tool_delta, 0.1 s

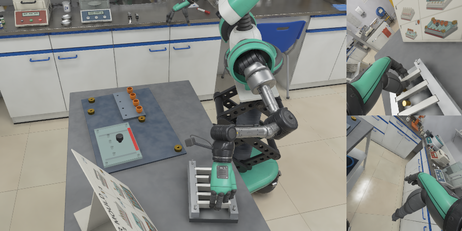R 48 637 1676, 0 100 0, -100 0 2, 96, tips 15 -12 123, 21 106 124, 4 106 125, -13 107 122, -28 104 102. L 149 792 580, -1 100 -6, 4 6 100, 6, tips 16 -36 124, 22 -57 126, 7 -56 125, -9 -41 58, -19 -36 58. Base. Camera 844, 2 61 79, 100 -3 0

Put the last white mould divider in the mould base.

R500500500 L500500505500500500494t504469484i497519492m498516491r500500500l501500500 B500500500
